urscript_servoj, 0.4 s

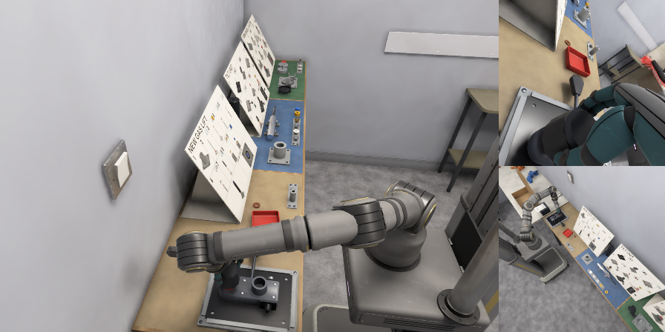R joints -55 61 -54 58 17 103 128, 478 160 97, -1 -1 -100, -47 -88 1, 48, tips 12 5 104, 20 66 105, 6 67 105. Torso joints 450. Base. Camera 371 668 807, 9 -79 -61, -99 -12 1
servoj([-0.9548, 1.0689, -0.9349, 1.0189, 0.2954, 1.8040, 2.2335])
rq_move(102)
set_thumb([0.012, 0.005, 0.104])
set_index([0.020, 0.066, 0.105])
set_middle([0.006, 0.067, 0.105])
set_torso([0.450])
set_base([0.000, 0.000, 0.0000])

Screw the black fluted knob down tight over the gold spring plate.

servoj([-1.1079, 0.9596, -0.9463, 1.2498, 0.1401, 1.5384, 1.9720])
rq_move(79)
set_thumb([0.012, 0.001, 0.104])
set_index([0.020, 0.072, 0.105])
set_middle([0.006, 0.073, 0.105])
set_base([0.000, 0.000, -0.0001])
